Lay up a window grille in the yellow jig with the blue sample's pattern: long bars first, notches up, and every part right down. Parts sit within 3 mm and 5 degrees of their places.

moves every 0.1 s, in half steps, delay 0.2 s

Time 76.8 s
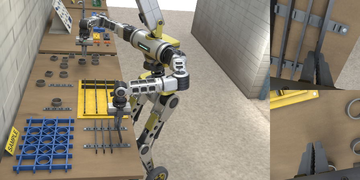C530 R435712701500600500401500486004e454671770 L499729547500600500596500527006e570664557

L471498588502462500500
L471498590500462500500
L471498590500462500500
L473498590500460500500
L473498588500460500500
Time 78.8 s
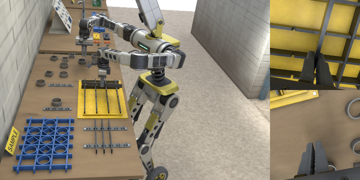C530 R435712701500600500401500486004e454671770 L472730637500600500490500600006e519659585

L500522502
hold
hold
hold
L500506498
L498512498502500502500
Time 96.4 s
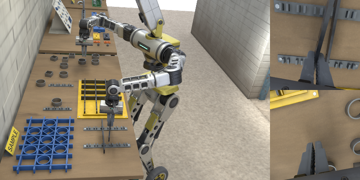C530 R435712701500600500401500486004e454671770 L491729546500600500400500505006e561661559

L484496561500538500500
L484498561502538500500
L484498561502538500500
L486498561500538500500
L486500561500538500500
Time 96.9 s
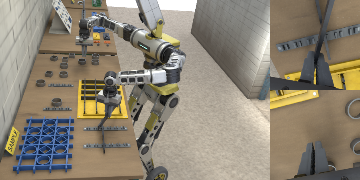C530 R435712701500600500401500486004e454671770 L487728561500600500408500540006e558660559

L484498561500536500500e479490508
L484498561500536500500e475490510
L484498561500538500500e475494510
L484498561502538500500e475498510
L484498561500538500500
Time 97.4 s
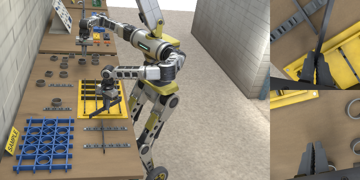C530 R435712701500600500401500486004e454671770 L483728578500600500427500569006e552658562

L486498561500538500500
L486498561500538500500
L486498559500538500500
L484500559500536500500
L484500559502536500500
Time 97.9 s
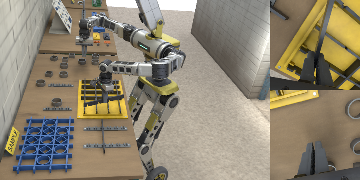C530 R435712701500600500401500486004e454671770 L479728594500600500456500590006e543658565

L487510553502536500500
L490524541500534500500
L496532524500524500500
L499532508
L500520500500502502500
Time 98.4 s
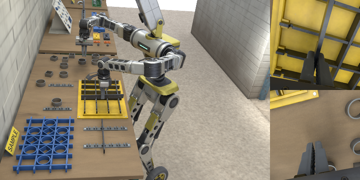C530 R435712701500600500401500486004e454671770 L476732606501600500485500599006e536661569

L500506500
hold
L500496500500500500500
L500498500
L500504500
L500512500
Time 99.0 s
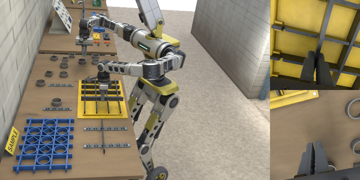C530 R435712701500600500401500486004e454671770 L476735606500600500486500599006e535662569

L500518500
L500518500
L500520500
L500522500
L500520500
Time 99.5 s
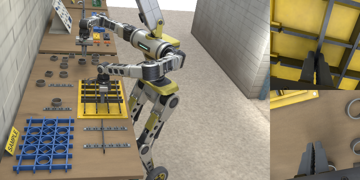C530 R435712701500600500401500486004e454671770 L476740606500600500486500599006e535665569

L500516500
L500514500500500498500
L500510500
L500504500
hold
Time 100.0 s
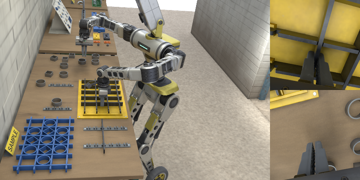C530 R435712701500600500401500486004e454671770 L476744606501600500486500599006e534667569

hold
L500502500500500500512
hold
hold
hold
L500490500e502486500
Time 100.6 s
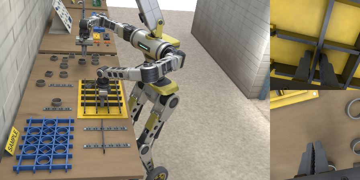C530 R435712701500600500401500486004e454671770 L476745606500600500486500599018e534667569

L500470500
L500452500500498500500
L500440496500492500500
L501440486500482500500
L503448474500470500500
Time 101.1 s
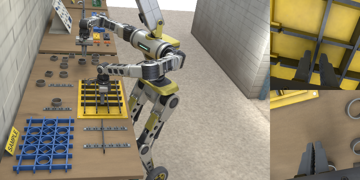C530 R435712701500600500401500486004e454671770 L476736606500600500484500599018e535662569

L506462460500464500506
L507476450500462500500
L506488442500460500500
L506496440500460498500
L508500440500460498500
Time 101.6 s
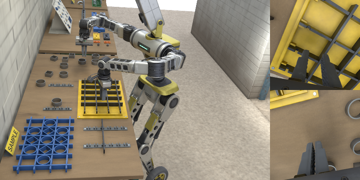C530 R435712701500600500401500486004e454671770 L477726595500600500453500588024e542658566

L508500440500460500500
L508500440500462500500
L506500440500462500500
L506502440498460500500
L508502440498460500500
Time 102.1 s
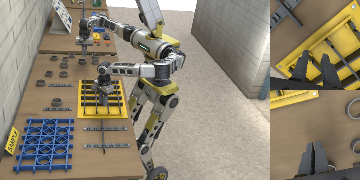C530 R435712701500600500401500486004e454671770 L479726579500600501425500566024e548659563

L508500440500462500500e513494495
L506500440500462500500e513498495
L506500440500460500500e506500497
L508502440500460500500e508502497
L508498440498462500500e506506497
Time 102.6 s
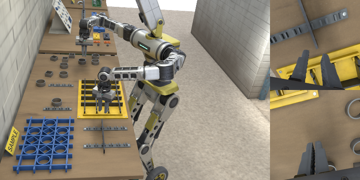C530 R435712701500600500401500486004e454671770 L480727563500600501406500534024e551659562

L506498442498462500500e504506498
L506502442500462500500
L506500440500462500500
L507500448500466500500
L504500462500474500500
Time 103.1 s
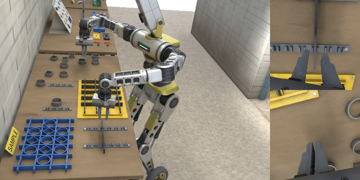C530 R435712701500600500401500486004e454671770 L482727547500600501400500499024e552660561

L502500478498484500500
L501500490
hold
hold
hold
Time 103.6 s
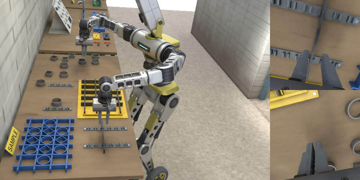C530 R435712701500600500401500486004e454671770 L483726541500600500401500486024e551661561

L500512498
L501528492
L501548488
L501560486
L503562490
L500556496
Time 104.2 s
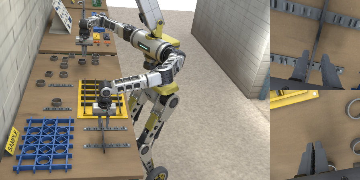C530 R435712701500600500401500486004e454671770 L483735539500600500401500486024e550665561

L500542498
L500526500
L500512500
hold
hold
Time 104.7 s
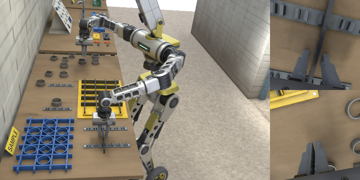C530 R435712701500600500401500486004e454671770 L483745539500600500401500486024e549670561

L500500500502500500476
hold
hold
hold
hold
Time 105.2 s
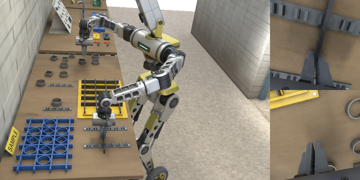C530 R435712701500600500401500486004e454671770 L483745538500600501401500486006e549671561

hold
L500482500
L500464500
L500446502
L500440504500506500500
L499444510500518500500
L498454520500530500500
L495466532500536500500
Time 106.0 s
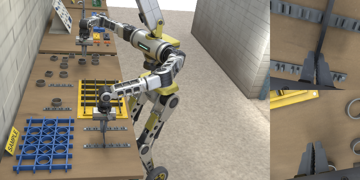C530 R435712701500600500401500486004e454671770 L483734539500600501401500490006e551665561

L494476540500538500500
L496486544500538500500e506484501
L495494546500538500500e506488501
L495496548500536500500e502492500
L495498550500536500500e502496500
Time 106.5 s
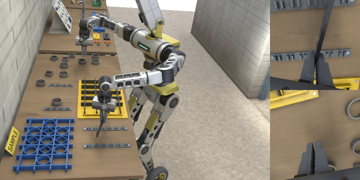C530 R435712701500600500401500486004e454671770 L482728548500600500403500523006e552661561

L495498550500538502500e500496500
L495498548502538500500e498496502
L495498546502538500500e492494503
L493498548500538500500e492496503
L495498550500536500500
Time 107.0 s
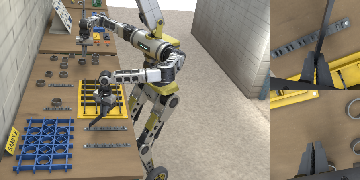C530 R435712701500600500401500486004e454671770 L481728561500600501416500555006e552660561

L495498550500536500500
L495500548500538500500
L493498548500538500500
L495498548500538500500
L495498548500538500500
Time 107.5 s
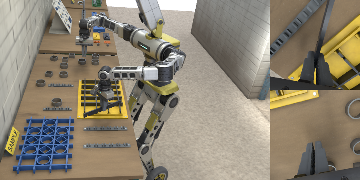C530 R435712701500600500401500486004e454671770 L480728574500600500441500580006e549659562

L495498546500536500500
L495502546500536500500
L496512540502538500500
L497524530502534500500
L498532516500522500500
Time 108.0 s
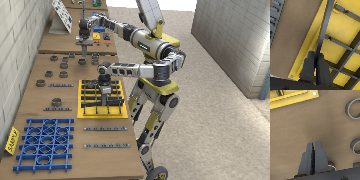C530 R435712701500600500401500486004e454671770 L478728587500600500472500596006e545660564

L499530506500510500500
L500518502500504500500
hold
hold
hold
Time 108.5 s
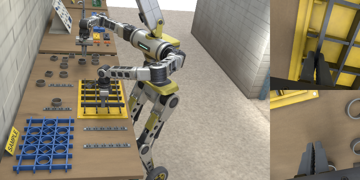C530 R435712701500600500401500486004e454671770 L478735590500600500486500599006e543663564

L500504498
L500512498
L500518500
L500520500
L500520500
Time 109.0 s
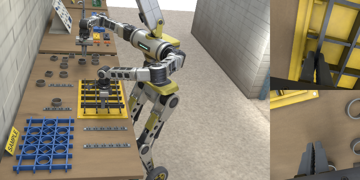C530 R435712701500600500401500486004e454671770 L478737589500600500486500599006e543664564

L500520500e496506502
L500520500e496504502
L500518500e500504500
L500514500
L500510500
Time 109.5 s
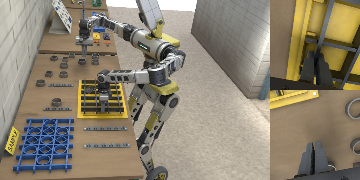C530 R435712701500600500401500486004e454671770 L478743589500600500486500599006e542666565

L500504500
hold
hold
R487504511500504500500 L500502500500500502512
R470508523500508500500 L500500500
R446512541500512500500 L502484500
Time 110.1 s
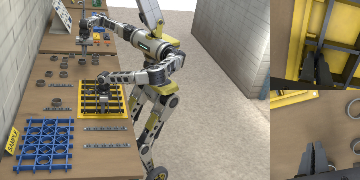C530 R435712701500600500401500486004e454671770 L478744589500600500486500599006e542667565

R428516553500516500500 L500464500
R422520561500520500500 L502446500
R417522562500520500500 L508436497500500498540
R417520562500520502500 L529434489500500498540
R417520564500520502500 L550440479500500500540
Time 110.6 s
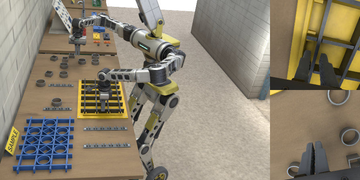C530 R418716714501600500400501500004e458671774 L478736589499600500486500599032e544662564

R419520562500520502500 L573454471500500500540
R418520560500520500500 L588468465500500500524
R418518560500520500500 L596476461e602490482
R418518560502520502500 L596478461
R417520562502520502500e469502467 L596476461
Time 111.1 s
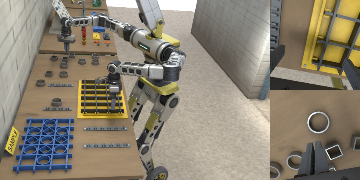C530 R397722731501600499402501518004e455672771 L496723582499600500486500599110e566657558

R418520558500520502500 L596476461
R429516551500516502500 L596476461
R442516540502512502500 L598478462
R463516524502508502500 L596478461
R483520508 L592478463
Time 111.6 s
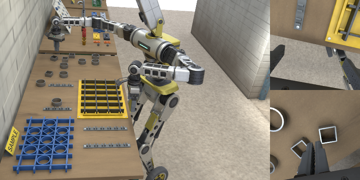C530 R377727747501600500406501535004e446674760 L521717572499600500486500599110e596660560

R494514501 L573482471
L548488481
L523494490
hold
hold
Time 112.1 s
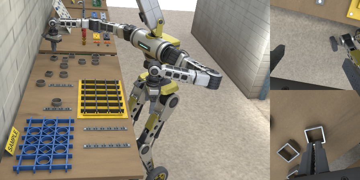C530 R373730749500600500407500537004e445675758 L540712565499600500486500599110e612667566

hold
hold
R500518500
R500540500
R498558498498500498500
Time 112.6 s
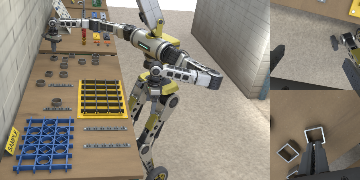C530 R373730749500600500407500537004e445675758 L540712565500600500486500599110e612666566

R498564498
R500554498
R502536500
R500516500
R500506500500500500516
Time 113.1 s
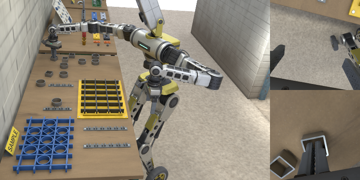C530 R373744749501600499407501537004e444680755 L540712565500600500486500599110e612666566

hold
hold
hold
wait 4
R500482500
R500462500
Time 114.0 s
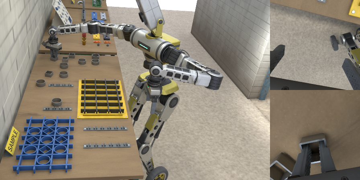C530 R373746749501600499407501537017e444680755 L540712565500600500486500599110e612666566

R500444498
R505438494500502500500
R518438478
R532444459502504500500
R549464436500504500500
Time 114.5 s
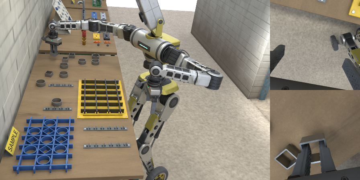C530 R375732747501600499407501538017e446675759 L540712565500600500486500599110e612666566

R558486421500504500500
R567498414500504500500
R569500408500506500500
R569500408498506498500
R567500408498504498500
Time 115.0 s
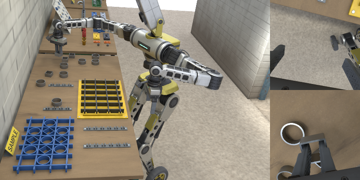C530 R390727726499600500409499542017e451674766 L540712565500600500486500599110e612666566

R567500408498504498500
R569502408500506500500
R569502408500506500500
R569500410e477502468
R567498408498504498500
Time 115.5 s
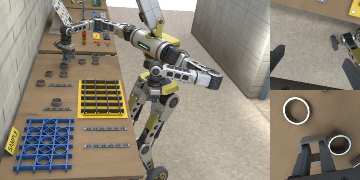C530 R408728702500600500411500546017e448675762 L540712565500600500486500599110e612666566

R567498408498506500500
R569500410500506500500
R569500410500506500500
R567500410
R567500410500504498500
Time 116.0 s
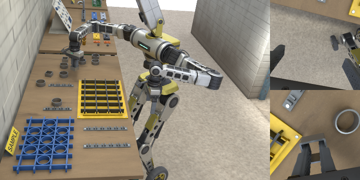C530 R426728678500600500413500550017e440678749 L540712565500600500486500599110e612666566

R567498410500506498500
R567498410500506500500
R567500410500506500500e487504404
R569500410
R567498408498504500500
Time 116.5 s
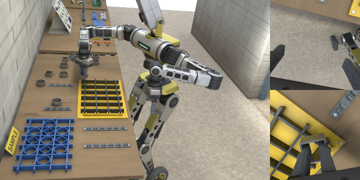C530 R444728654500600500416500554017e435681725 L540712565500600500486500599110e612666566

R567500410498506500500
R567500410
R569500410500504500500
R569498412500504500500
R565500416498506500500
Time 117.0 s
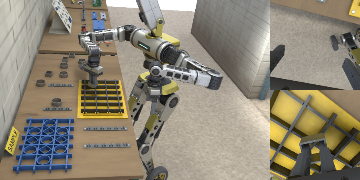C530 R462728630500600500418500557017e438682697 L540712565500600500486500599110e612666566

R551510433
R535522451
R519532474500502500500 L500500500
R507536491
R500524500
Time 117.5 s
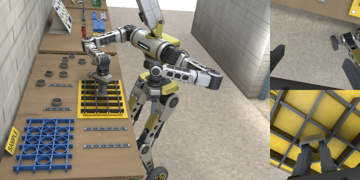C530 R474732614500600500420500560017e446683680 L540712565500600500486500599110e612666566

hold
hold
hold
R500504500498500500500
R502510502498498502500
R502514502
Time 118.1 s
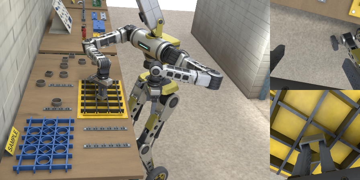C530 R474735614500600500420500560017e446685680 L540712565500600500486500599110e612666566

R500514500
R500518500
R500520500
R500522500
R500522500
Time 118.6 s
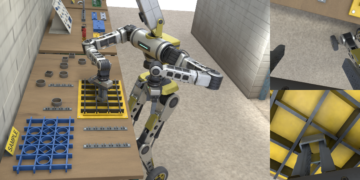C530 R475739614499600499420500560017e446687681 L540712565500600500486500599110e612666566

R500518500
R500512500
R500506500
hold
hold
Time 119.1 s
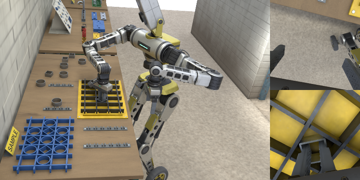C530 R475744614499600499420500560017e447689681 L540712565500600500486500599110e612666566

R500500500500500500492
R500500500500500500492
hold
hold
R500490500
R500470500
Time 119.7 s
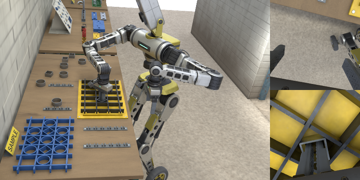C530 R475744614499600499420500560007e447689681 L540712565500600500486500599110e612666566

R498448504500500500503
R495434510500498500503
R487436529500496500496
R474454556500492500500
R462474579500488500500
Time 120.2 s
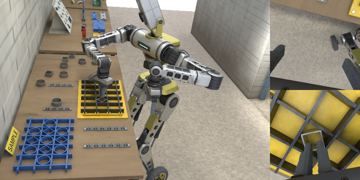C530 R473731617499600499419500558002e444683683 L540712565500600500486500599110e612666566

R454490596500486500500
R452498602502486498500
R451502604502488498500
R451502606502488500500
R451502606502486500500
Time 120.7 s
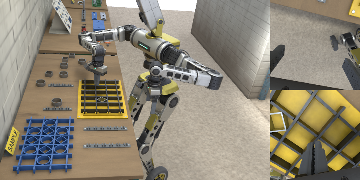C530 R462727641500600499413500549002e435682709 L540712565500600500486500599110e612666566

R451500604500486500500
R451500604500486500500
R451500606502486500500
R449500605502486500500
R449502604502488500500
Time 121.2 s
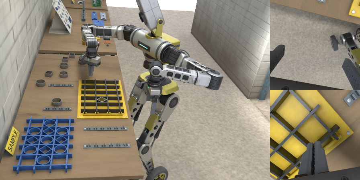C530 R449727669500600498407500537002e438679741 L540712565500600500486500599110e612666566

R449502604502488500500
R451500604500486500500
R451500606500486500500
R449500605502486500500
R449500604502486500500
